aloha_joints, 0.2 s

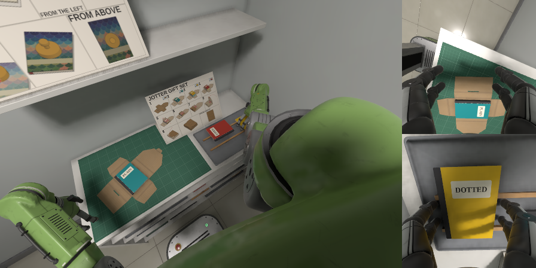R joints 50 47 3 32 149 99 10, 447 -638 876, -1 0 -100, 1 100 0, 117, tips 18 -66 147, 18 66 147, -18 67 146, -18 -66 147. L joints 19 -22 59 74 123 144 -56, 426 313 956, 0 0 -100, 94 35 0, 96, tips 18 56 147, 18 -56 147, -18 -56 147, -18 56 147. Torso joints 815. Base. Camera 93 -41 1651, 47 -31 -82, -55 -84 0
[0.324, -0.392, 1.034, 1.294, 2.142, 2.516, -0.969, 0.76, 0.018, 0.056, 0.147, 0.018, -0.056, 0.147, -0.018, -0.056, 0.147, -0.018, 0.056, 0.147, 0.876, 0.824, 0.048, 0.561, 2.609, 1.725, 0.182, 0.92, 0.018, -0.066, 0.147, 0.018, 0.066, 0.147, -0.018, 0.067, 0.146, -0.018, -0.066, 0.147, 0.815, 0.000, 0.000, 0.000]

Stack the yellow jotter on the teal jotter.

[0.323, -0.390, 1.033, 1.293, 2.141, 2.516, -0.968, 0.76, 0.018, 0.056, 0.146, 0.018, -0.056, 0.147, -0.018, -0.056, 0.147, -0.018, 0.056, 0.147, 0.875, 0.826, 0.046, 0.560, 2.611, 1.721, 0.184, 0.91, 0.018, -0.065, 0.147, 0.018, 0.065, 0.147, -0.018, 0.065, 0.146, -0.018, -0.066, 0.147, 0.815, 0.000, 0.000, 0.000]
